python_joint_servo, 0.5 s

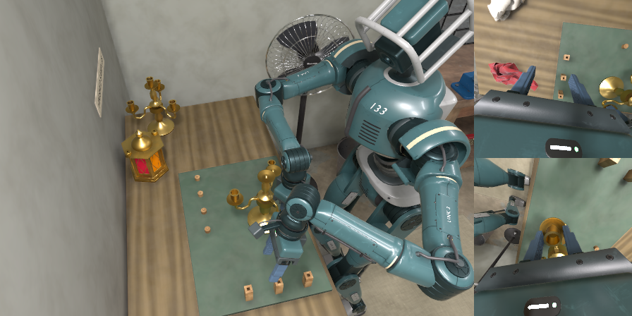R joints 85 -7 -88 84 -96 93 -33, 374 123 177, 1 -2 -100, 83 55 0, 38. L joints 84 64 -71 106 -104 93 32, 498 335 273, 31 8 -95, -11 -99 -11, 66. Torso joints 449. Base. Camera 652 745 1081, -14 -69 -72, -97 23 -3
right.servo_j([1.483, -0.114, -1.542, 1.467, -1.670, 1.617, -0.576])
right.gripper.move(0.038)
left.servo_j([1.473, 1.113, -1.236, 1.850, -1.813, 1.628, 0.565])
left.gripper.move(0.066)
torso.move(0.449)
base.move(0.000, 0.000, 0.000)

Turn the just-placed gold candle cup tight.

right.servo_j([1.482, -0.112, -1.540, 1.469, -1.672, 1.618, -0.521])
right.gripper.move(0.017)
